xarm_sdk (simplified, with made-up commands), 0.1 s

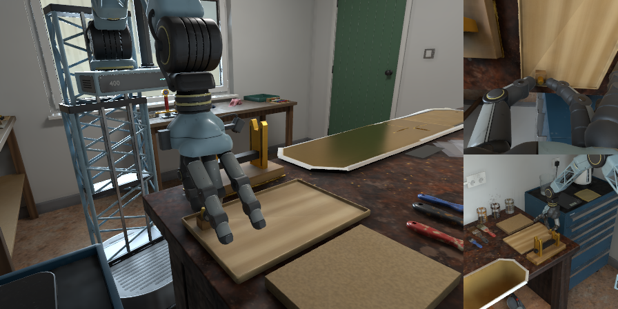R 799 -186 951, 2 -1 -100, 98 -17 3, 20, tips 0 -23 176, 30 125 157, 0 20 178, -30 125 157. Camera 1173 -465 1203, -69 66 -32, 70 71 -4
arm.set_servo_cartesian([798.8, -186.4, 950.5, 178.6, 0.2, 80.0])
arm.set_gripper_position(109)
arm.move_thumb(0.0, -22.5, 175.8)
arm.move_index(30.3, 124.6, 156.6)
arm.move_middle(0.0, 20.4, 178.2)
arm.move_ring(-30.3, 124.5, 156.8)

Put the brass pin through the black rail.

arm.set_servo_cartesian([798.8, -186.4, 950.5, 178.5, 0.2, 80.0])
arm.set_gripper_position(83)
arm.move_thumb(0.0, -19.0, 175.8)
arm.move_index(30.3, 125.6, 157.0)
arm.move_middle(0.0, 16.9, 178.2)
arm.move_ring(-30.3, 124.3, 157.0)
